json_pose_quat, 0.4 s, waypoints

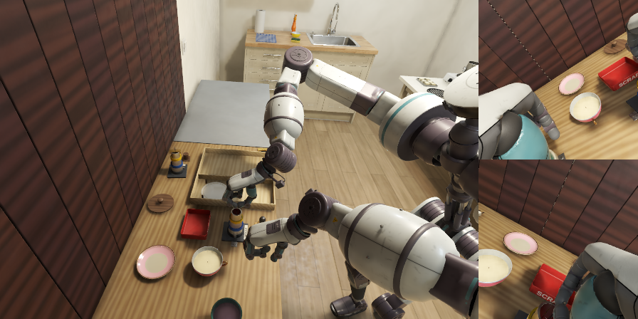R 706 -242 143, 13 6 -99, 93 -36 10, 0, tips 24 48 133, 28 66 135, 9 55 79. L 707 10 201, 0 0 -100, -94 34 0, 27, tips 21 -25 153, 22 -91 155, 9 -54 92. Camera 936 414 900, -26 -75 -61, -95 30 4
{"right": {"position": [0.706, -0.242, 0.143], "rotation": [0.013, 0.820, 0.567, 0.072], "gripper": 0.000, "thumb": [0.024, 0.048, 0.133], "index": [0.028, 0.066, 0.135], "middle": [0.009, 0.055, 0.079]}, "left": {"position": [0.707, 0.010, 0.201], "rotation": [0.002, -0.576, 0.817, -0.001], "gripper": 0.027, "thumb": [0.021, -0.025, 0.153], "index": [0.022, -0.091, 0.155], "middle": [0.009, -0.054, 0.092]}}

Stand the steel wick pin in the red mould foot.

{"right": {"position": [0.706, -0.242, 0.133], "thumb": [0.025, 0.054, 0.130], "index": [0.029, 0.061, 0.132], "middle": [0.009, 0.054, 0.080]}, "left": {"position": [0.707, 0.010, 0.202], "thumb": [0.021, -0.024, 0.153], "middle": [0.009, -0.055, 0.092]}}
